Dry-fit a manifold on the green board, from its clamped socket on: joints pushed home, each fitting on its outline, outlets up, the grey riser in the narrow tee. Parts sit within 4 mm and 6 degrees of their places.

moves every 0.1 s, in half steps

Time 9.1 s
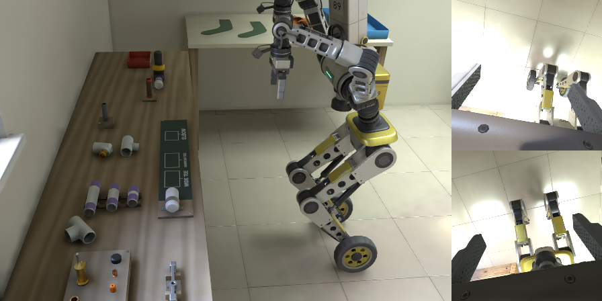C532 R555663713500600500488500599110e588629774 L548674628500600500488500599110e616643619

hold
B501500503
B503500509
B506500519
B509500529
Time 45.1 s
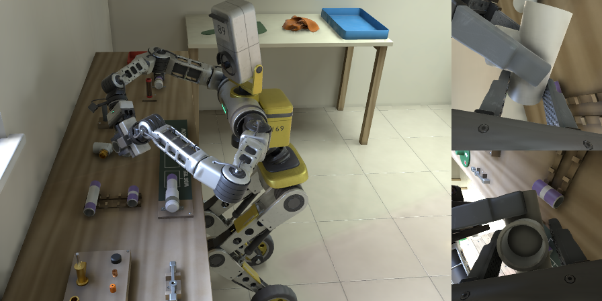C532 R426704579531566431445571543055e436670683 L418703575438561548548579462040e510691511

R500498500500500500460
R500498500500500500460
R500498500500500500490
R500500500500500500490
R500500500500500500490
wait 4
L500500500500500500515
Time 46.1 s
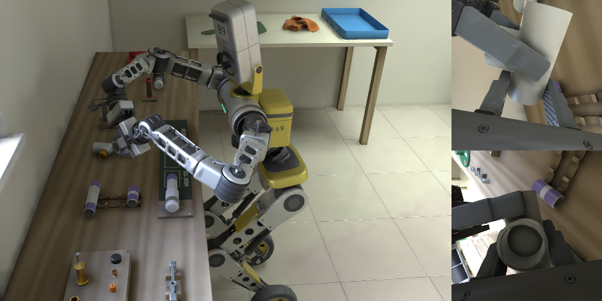C532 R426704579531566431445571544041e436670683 L418703575438561548548579462041e510691511

hold
hold
hold
L506492495
L520480485
L535470473501498498500
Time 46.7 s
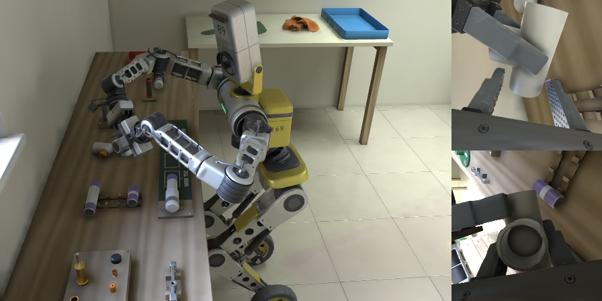C532 R426704579531566431445571543041e436670683 L421700573438561548548579462055e512691511

L543468466499496494500
R505504503501496503500 L534480468496490488500
R512512508503490509500e498506506 L519506476493482478500
R523522513504486515500e497504508 L506524485492478473497
R532530517505480521500e498504510 L502528487492478473500
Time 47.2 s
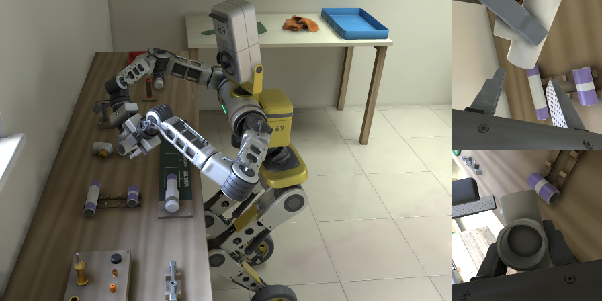C532 R430707581531570435436565540041e436671684 L427700566443574536566567467052e515688510

R538532522506476526500e498502510 L504530488492478473500
R540534523508474527500e496506509 L505528486492478473500
R538534522508474527500e497506508 L505528486494478474500
R538536522508474527500 L505528486494478474500
R538536522509474526500 L505528489492480473500
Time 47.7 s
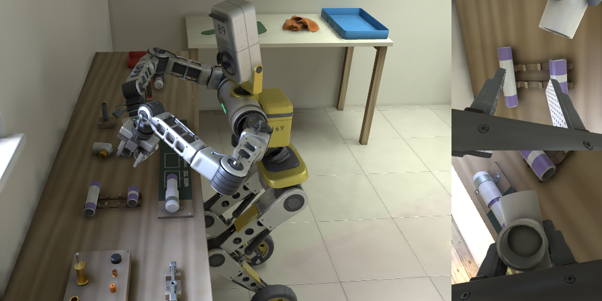C532 R440716586526581447415545527041e435672687 L428707562456587522585548478052e508686513

R538534522509476526500 L505526489492480473500
R538534522508476527500 L506526487492478473497e472484512
R538534522508474527500 L506526487492478473500
R537534521506474526500 L508526488492478473500
R537534521506474526500 L508526488494478474500
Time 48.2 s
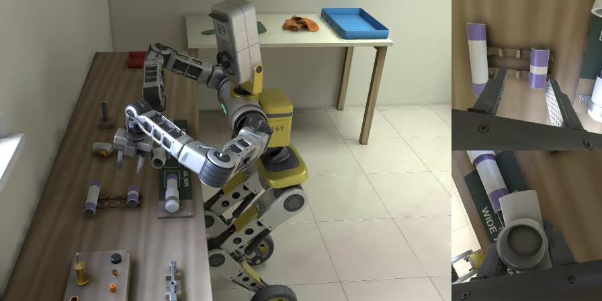C532 R451727592514590459402518505041e437667686 L430715559480598507598520496049e500682516

R537534521509474526500 L507524490494480474500
R535536519509476526500 L507522490494480474500
R526538511505482521500e512482479 L506520492493482478500
R518540498502490511500e508494474 L505514493494488484500
R510534492502496504500 L503510495497492491500
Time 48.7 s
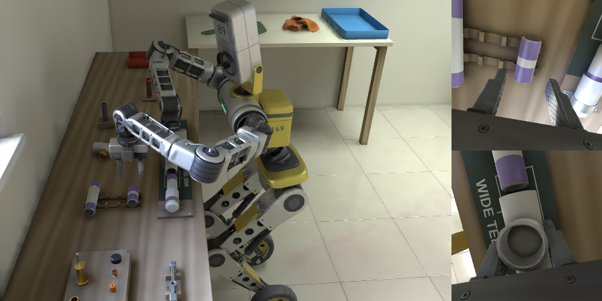C532 R459737595504594466401500489041e439663681 L432720556499600500599501511049e493682520

hold
L500500500
hold
hold
R499502497500498500500
R500506493
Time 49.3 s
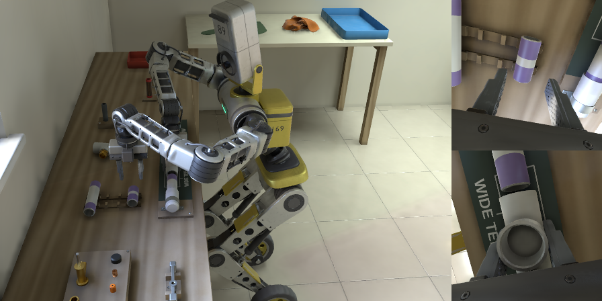C532 R459738594504594466401500488041e439664679 L432720556500600500599500512049e492682520

R503504482
R503502475
R503500471
R504498466497500501500
R506494467494498501500
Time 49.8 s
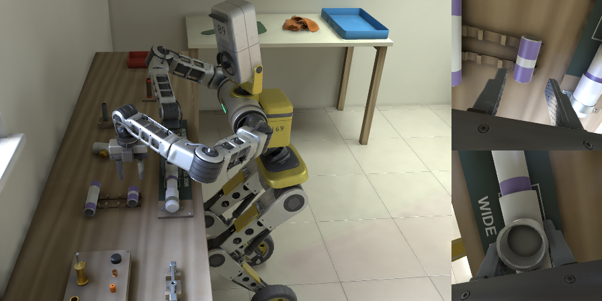C532 R460739587504594466401500488041e440666673 L432720556500600500599500512049e492682520

R506490470491498499500
R508484467487498498500
R510480461485498497500
R510480461 L502500497
R509480462
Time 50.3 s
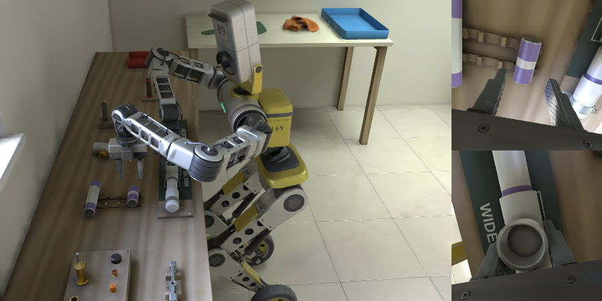C532 R460739586505593465401500487041e440667672 L432720557500600500599500512049e492682520

R506488477493498500500 L502502494
R501494491500500500500
R501498498e504492498
R499500504502500501500
R500500507 L499502502
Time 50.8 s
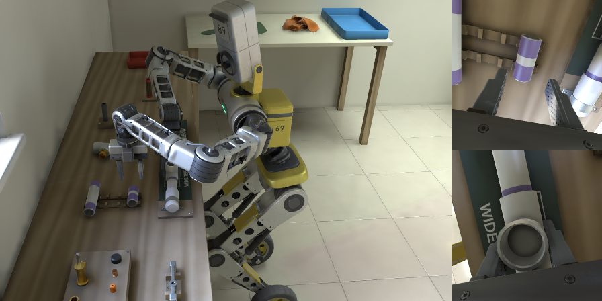C532 R460739586505593464401500488041e440665672 L432720556500600500599500512049e493682520

L498500503
R497500508
L501498503
R499500509504500501514 L501502503
L499516502
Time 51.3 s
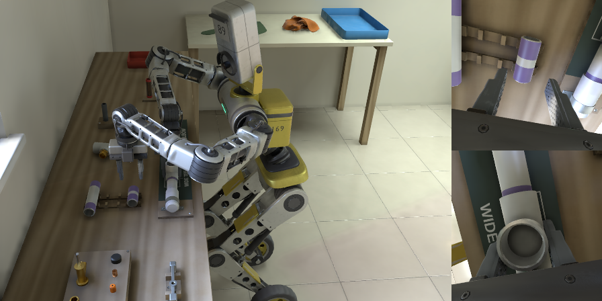C532 R460739587504594465401500488053e440665672 L432721557500600500599500512049e492682520

R498494506 L500534500
R500476507 L499550497
R497454515 L498556499
R495436525500500500500 L500552500500502500500e502514497
R490424532498504499500 L502548501
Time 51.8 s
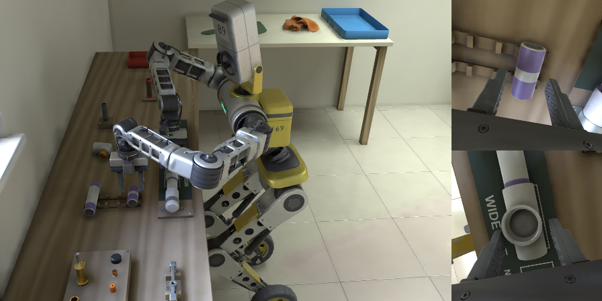C532 R459730590504594466401500488055e441662678 L431733557500600500599500511049e493687519

R473422542499514494500 L502540501500500500500
R457428551500524490500 L500532500
R446440557500530486500e504486571 L500518500
R442452559500534486500 L500506500500500500460
R439472560500534486500 L500500500500500500460
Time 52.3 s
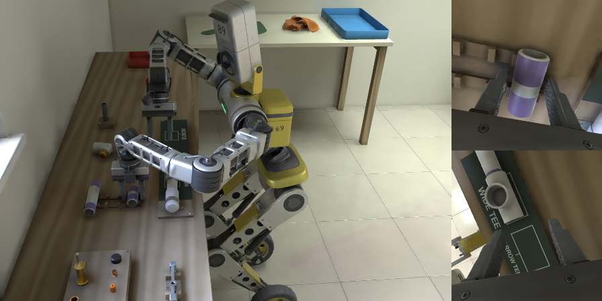C532 R447712605505593464401510511055e442657697 L432740557500600500599500511032e493689519

R439488560500534486500 L500498500500500500468
R439498560500536486500
R439500560500534486500e507510553
R439502560500534486500
R439504557500534486500
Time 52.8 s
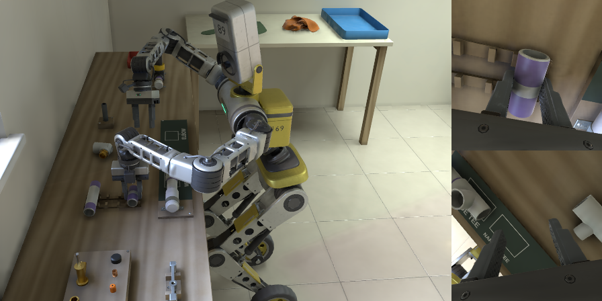C532 R431710621506592461412523542055e443661713 L432740557500600500599500511032e493689519

R440512558500534486500
R439518560502534487500
R440526558502534487500 L500500500
R444530553499532487500e507518532
R456530542500526490500
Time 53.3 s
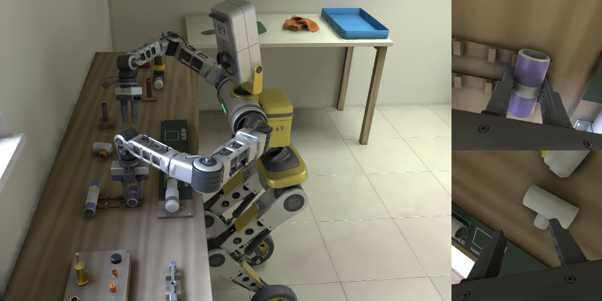C532 R416715636506591460431533565055e444667724 L432740557500600500599500511032e493689519

R470522530501524491500
R484512516503544482500
R495504504503570471500
R501500498505582465500e508478496
R501500498505582462500
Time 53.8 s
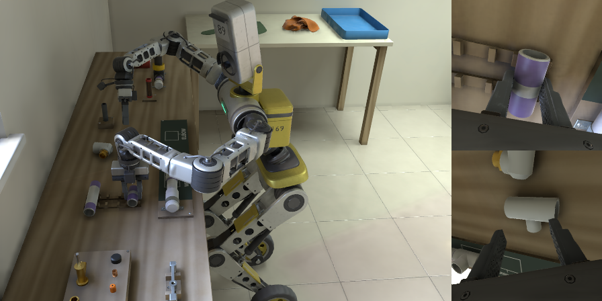C532 R411719642505591459474541588055e446666725 L432740557500600500599500511032e493689519

R500498500505582462500
R499500502505584462500e507476493
R500500500506584463500
R501500498506584463500
R500500500505584462500
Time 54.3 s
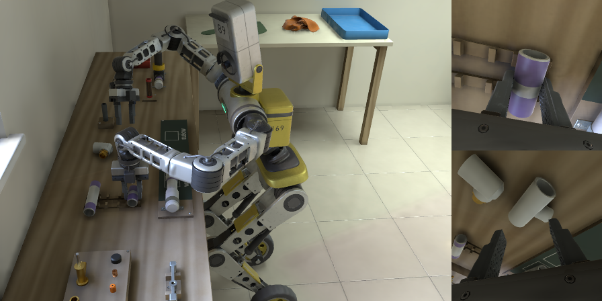C532 R410719641505591459564528571055e448661723 L432740557500600500599500511032e493689519

R500500500503584463500
R500498500505584465500
R500500500505578465500
R500500500503548478500
R500500500500516493500
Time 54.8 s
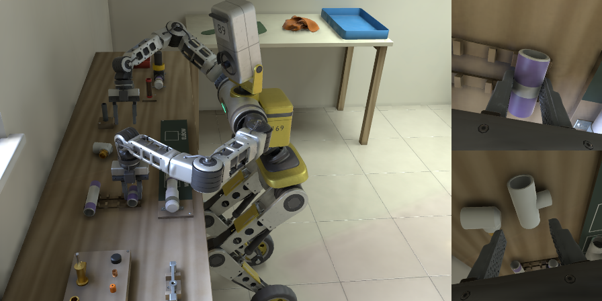C532 R410719642505591459599500513055e449656722 L432740557500600500599500511032e493689519

hold
R500500500500500500500
hold
R501504503 L500496500
R499518509e495522514 L500476500
R497538518e490536522 L501450503
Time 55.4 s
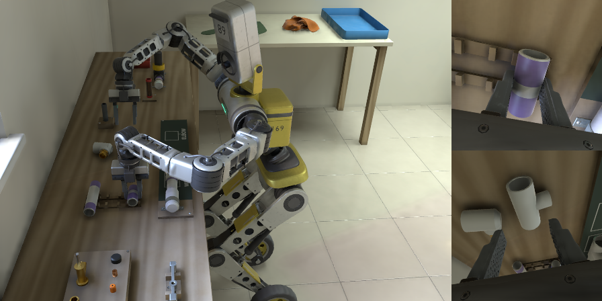C532 R411720642505591459599500512055e449658723 L432739557500600500599500511032e493689519

R496556524e491536523 L504424515
R496564524 L511410527
R499562509e487532508 L520412545
R502556494e482534497 L527420563
R503546485e482528490 L535448580
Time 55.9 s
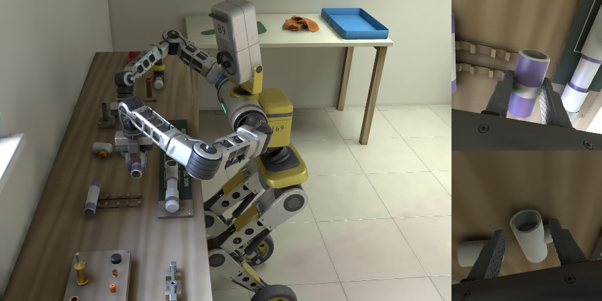C532 R410736646505591459599500512055e446668726 L436716566500600500599500511032e490679522

R501536484 L540476593
R500520490 L543490600e471476528
R501506498502500501460 L544498601e466476535
R500498500500500500460 L544504601e464478538
R500498500500500500460 L541514599e460482543
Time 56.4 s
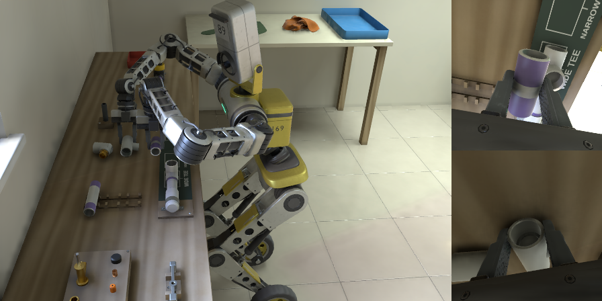C532 R410741643505591460599500512041e444670724 L448713593500600500599500511032e482673531

R499500502500500500490 L538538589
R500500500500500500490 L534562574
R500500500500500500490 L525582556503500499500
L517588539
L511574515
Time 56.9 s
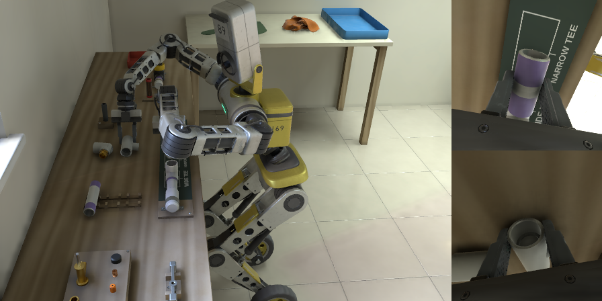C532 R410741643505591460599500512040e444670724 L456730611500600500599500511032e471677541

L507552497e499520494
L502528494
hold
hold
hold
L500502493
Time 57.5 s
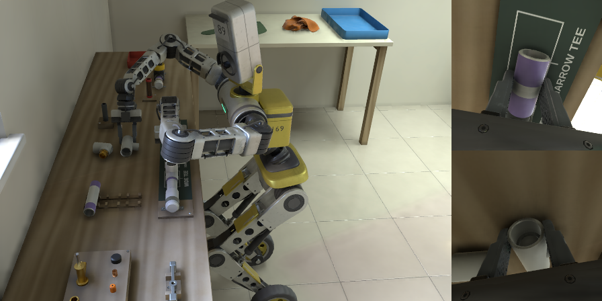C532 R410741644505591460599500512040e444670724 L457737611500600501599500511032e471680540

L500506486
L502506480
L503502475
L504500469
L505500465497498501500
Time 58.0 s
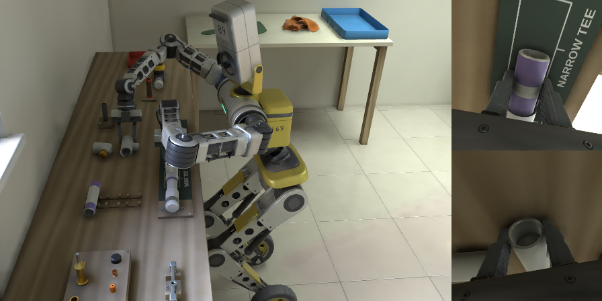C532 R410741644505591460599500512040e444670724 L457738605500600501599500511032e475681535

L504500469496498499500
L504502473494498498500
L504502473491498496500
L504504466488498496500
R501500496 L504504466
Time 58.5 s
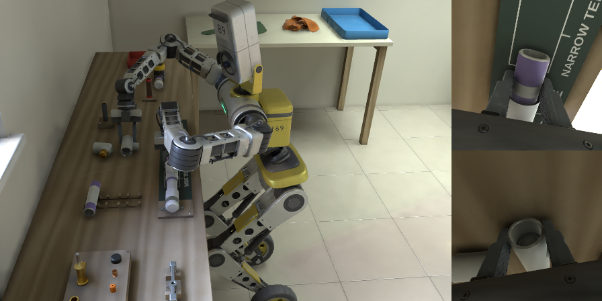C532 R410741644505591460599500512040e444670725 L458738602500600500599500512032e477682532

L504504469
L503502482494500498500
L501502496498500499500
L502500497
hold
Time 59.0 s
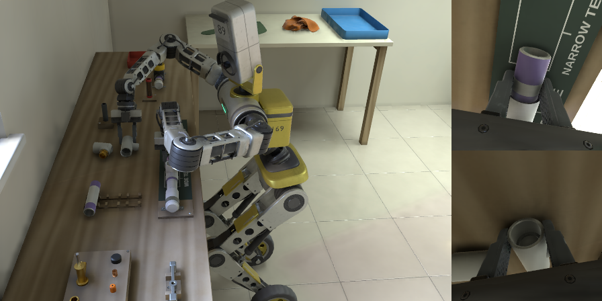C532 R410741643505591460599500512040e444670724 L458738601500600499599500512032e477682532

R499500502 L501500498500500500500
hold
hold
L501500503
L500502507
hold
